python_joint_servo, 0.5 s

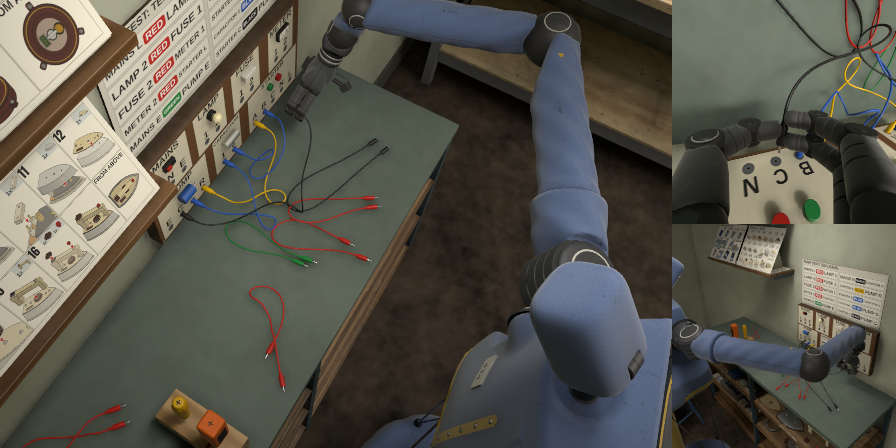R joints 107 77 -114 88 -61 20 21, 763 -644 117, 27 35 -89, 3 93 38, 2, tips 0 -15 159, 15 10 160, -15 11 160. Torso joints 682. Base. Camera 353 367 1489, 12 -47 -87, -92 -37 7
arm.servo_j([1.862, 1.337, -1.984, 1.543, -1.073, 0.357, 0.360])
arm.gripper.move(0.002)
arm.move_thumb(0.000, -0.015, 0.159)
arm.move_index(0.015, 0.010, 0.160)
arm.move_middle(-0.015, 0.011, 0.160)
torso.move(0.682)
base.move(0.000, 0.000, 0.000)

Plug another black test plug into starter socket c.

arm.servo_j([1.821, 1.294, -1.982, 1.495, -1.031, 0.357, 0.364])
arm.gripper.move(0.000)
arm.move_thumb(0.000, -0.004, 0.152)
arm.move_index(0.015, 0.001, 0.155)
arm.move_middle(-0.015, 0.002, 0.156)
